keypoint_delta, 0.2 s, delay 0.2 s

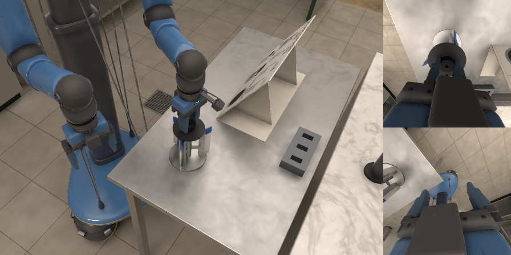R -230 733 523, 0 100 0, -82 0 -57, 94. L 15 770 667, 0 100 0, 69 0 73, 33. Base. Camera 934, 2 76 65, 100 -3 0

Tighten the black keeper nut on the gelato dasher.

R500500500 L501500500519501494481501507 B500500500
